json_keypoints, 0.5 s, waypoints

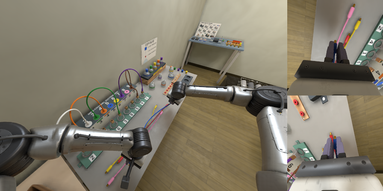R 540 -415 85, 25 -23 -94, -93 -33 -17, 12. L 332 -18 86, -6 32 -94, 80 58 15, 12. Base. Camera 232 -34 611, 62 -30 -73, -43 -90 0
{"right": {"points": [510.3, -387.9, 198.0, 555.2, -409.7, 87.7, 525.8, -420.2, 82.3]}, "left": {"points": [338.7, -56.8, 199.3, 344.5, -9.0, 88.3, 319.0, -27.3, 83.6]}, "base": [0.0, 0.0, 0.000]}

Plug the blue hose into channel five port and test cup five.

{"right": {"points": [495.7, -404.3, 241.1, 528.5, -376.8, 128.6, 508.5, -376.9, 124.6]}, "left": {"points": [307.8, -39.4, 243.8, 347.9, -31.2, 130.6, 335.8, -46.7, 126.9]}}
